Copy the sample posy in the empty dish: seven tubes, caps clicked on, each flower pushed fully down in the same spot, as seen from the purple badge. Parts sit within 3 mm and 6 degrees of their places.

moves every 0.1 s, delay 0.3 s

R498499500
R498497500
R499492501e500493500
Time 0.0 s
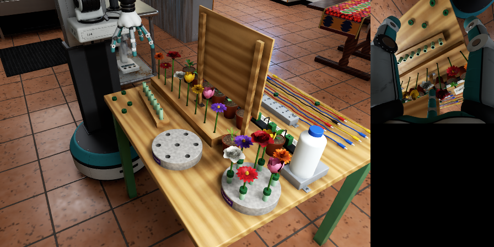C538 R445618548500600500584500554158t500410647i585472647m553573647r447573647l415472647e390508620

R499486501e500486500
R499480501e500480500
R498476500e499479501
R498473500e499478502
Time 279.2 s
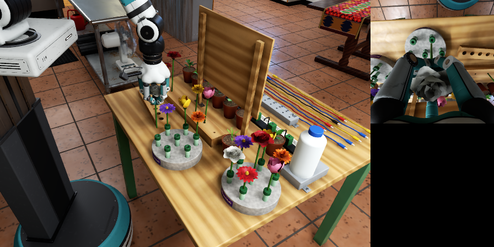C538 R477631452500600501546499589001t500491642i507497644m505507642r495505643l492497644e421484460

R502510502
R502510501
R501511500i470513472r517478476l529510474
R499513499
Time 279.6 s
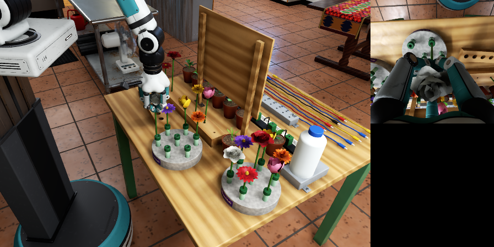C538 R477637453500600502546499589001t500491642i507499644m504508642r495506643l492497643e425488460

R497513499
R497509499i469513471l528513474
hold
hold
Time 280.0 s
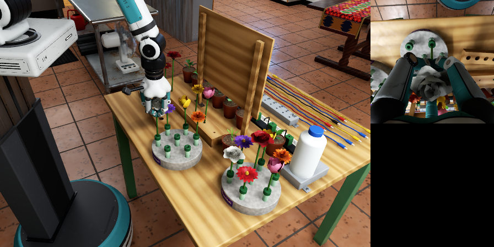C538 R477642453499600502546499589000t500491642i508500644m502508641r495504642l493496643e428490460

hold
R499507499t500510494i472507476m491481484r517481480l525514478
R500516499t500505497i477504483m495486490r513487487l519512484
R500522499l519513484
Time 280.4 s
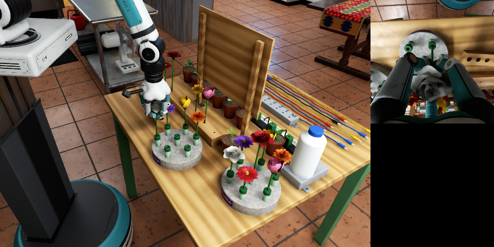C538 R477644453500600502546499589000t500491642i507503644m501508641r494504642l493496644e429492459

R499523500l519515483
R498520500i476505482r514486486l519516483
R499516500i476503482
R499509499i476502482l518516483
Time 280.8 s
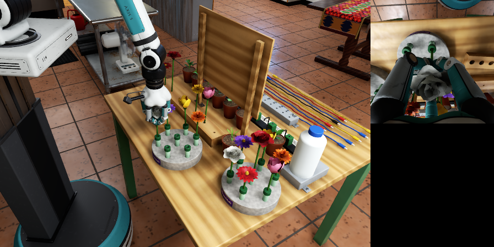C538 R477652453499600502546499589001t500490642i508502644m501508641r493504643l493496644e435498458

Rl518517483
Ri475502481l518518482
Rt500507496m494485489r515485485l519520481
Ri474501480m494485489l519518481
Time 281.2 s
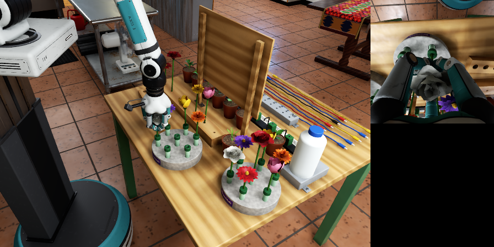C538 R478657453500600502546499589002t500490643i508501644m501509641r493504643l492495644e437501458

Rt500506497i479503485m495487491r512488488l518513485
Rt500502499i491501495m498495497r505495496l507506495
Rt500499500i501500500m500501500r500501500l499500500
hold
Rt500499499m501500499r500500499
Ri500499499m500500499r501500499l500501499
Rt500497500i502498499m502501500r500503499l498500499
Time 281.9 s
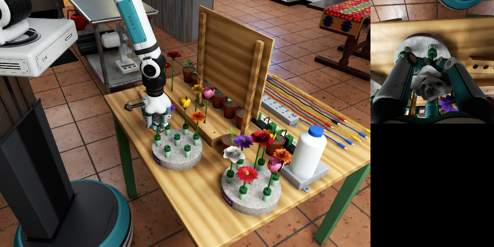C538 R478657453500600502546499589004t500489643i509502645m501510642r492505644l490494645e437501458

Rt500490503i510495501m507506503r497509502l490499501
Rt500485504i515493502m511510504r495513503l486498502
Rt500484503i516492502m513512504r493515503l484497502
Rt500486501i514493501m511512502r492513501l486496501
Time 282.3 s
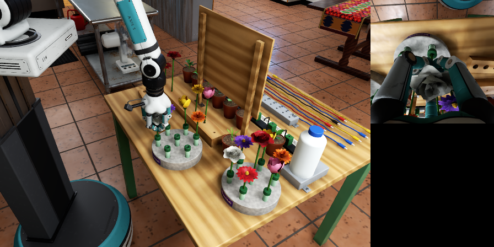C538 R478657453500600502546499589008t500488642i510500645m503511642r490506643l489494645e437501458

Rm507508501
Rt500497500r496505500
Rt500500501
Rt500498500i503499500m502502500r498503500l497499500
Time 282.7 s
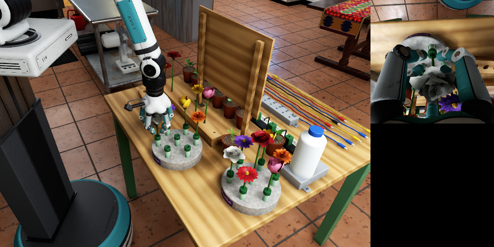C538 R478657453500600502546499589044t500468646i528491646m517524646r483523646l472491646e437501458

R499497500t500495500i506498500m504505500r497506500l494498500
R499495500t500491500i509497500m506507500r495508500l491497500
R499494499t500490500i511496500m507509500r494509500l490497500
R499494499t500490500i511496500m507509500r493509500l490497500
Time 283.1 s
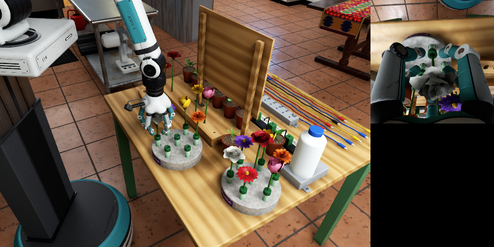C538 R477657453500600502546499589052t500465646i532490646m520528646r480527646l467489646e437501458

R499494499499500500500t500493500
R499494500
R499494500
R499494499
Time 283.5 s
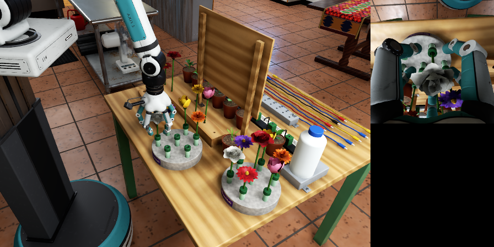C538 R478655453500600502546499589077t500453646i544486646m527538646r473537646l456486647e436499458

R499494499
R499494499
R499494499499500500500
R499492499
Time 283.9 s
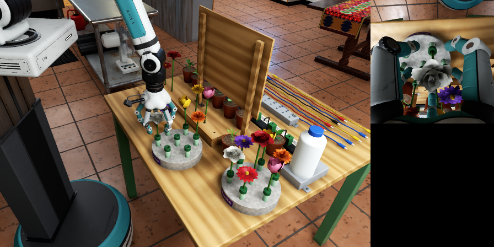C538 R478653453500600501546499589082t500451646i547485646m529540646r471540646l454485647e435498459

R499485500
R499477500t500498500i501500500m501501500r499501500l498500500
R498469499
R499464500t500499500
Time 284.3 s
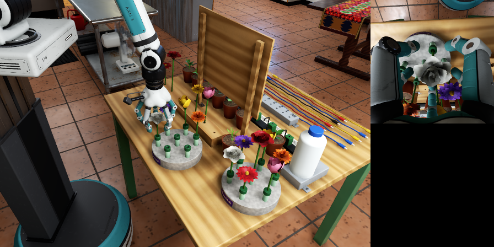C538 R478650453500600500546500589082t500451646i547485646m529540646r471540646l454485647e433496459

R498463509500502500500
R497465520500503500500
R496473535500505500500
R495482547501506500500
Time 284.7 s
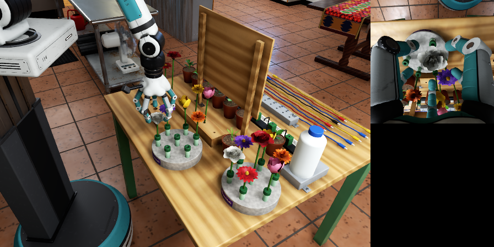C538 R478638453500600500546500589084t500450646i547485646m530541646r470540646l452485646e426488460

R495488553501507500500
R495489554500507500500
R494490554500507500500
R494491554501507500500
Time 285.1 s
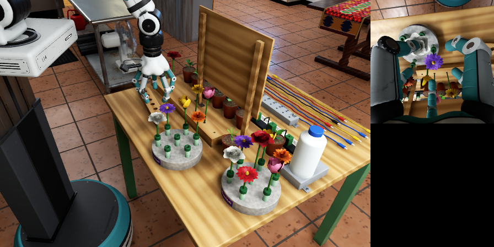C538 R476627467500600500552500586084t500450646i547485646m530541646r470540646l452485646e417481468

R495491554501507500500
R495491554501507500500
R495491555501507500500
R495492554501507500500
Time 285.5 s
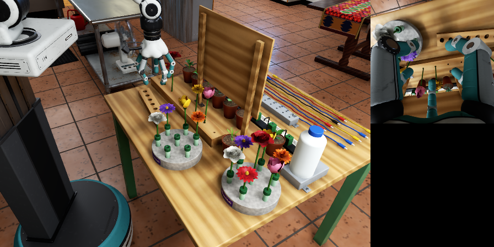C538 R474622493500600499562500579084t500450646i547485646m530541646r470540646l452485646e413479481

R495492554501507501500
R495492554501507500500
R495492554501507500500
R495493554501507500500
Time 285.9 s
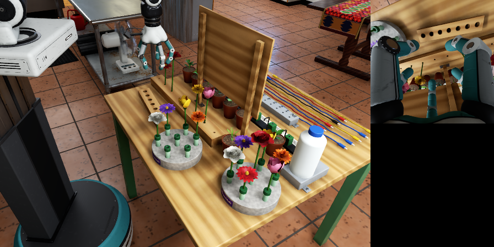C538 R473619514501600499569500573084t500450646i547485646m530541646r470540646l452485646e411479488

R497495555501507500500
R500496555501507500500
R504499552501507500500
R508505549501506500500
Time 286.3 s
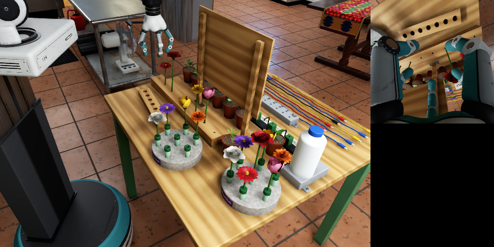C538 R471616541500600499577500564084t500450646i547485646m530541646r470540646l452485646e411483500

R508520540501506500500
R507535529501505500500
R504545517501504500500
R502548508501503499500
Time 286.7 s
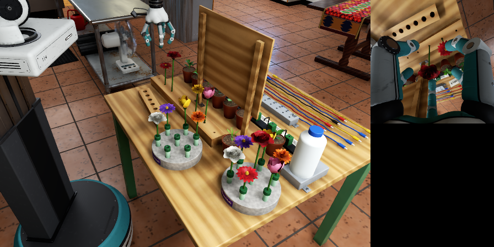C538 R474618563500600499583501556084t500450646i547485646m530541646r470540646l452485646e415493512

R500540502501502499500
R499528500
R499514499
hold
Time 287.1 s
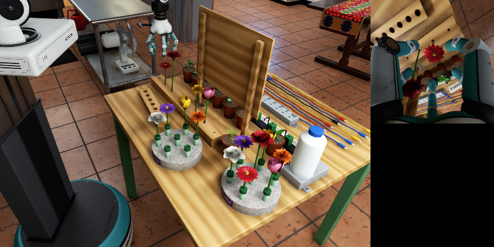C538 R476637570500600499586501551084t500450646i547485646m530541646r470540646l452485646e422506520

R499499499
R498499499500501500500
hold
hold
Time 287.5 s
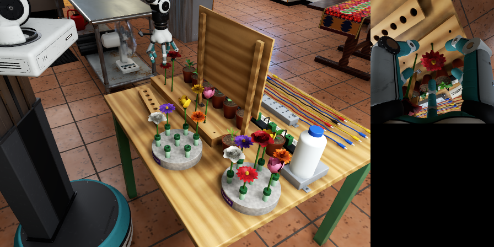C538 R476643570500600500586500551084t500450646i547485646m530541646r470540646l452485646e423508520

R499509499
R499520499t500501500i499500500m499499500r501499500l502500500
R499524500t500505500i495501500m497496500r503496500l505501500
R500520500t500508500i492503500m495493500r505494500l508502500
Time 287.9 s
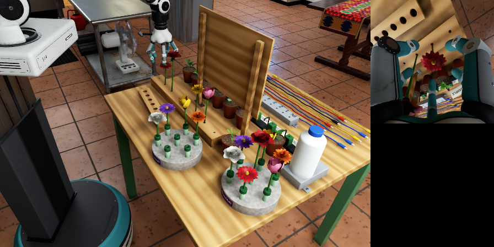C538 R476643570500600500587500550084t500450646i547485646m530541646r470540646l452485646e423509521

R499515499t500510500i490503500m494492500r506492500l510503500
R498511499t500511500i489504500m493491500r499502500l511504500
R499509499t500511500i489504500m493491500l511504500
R499509499t500511500i489504500m494491500l511504500
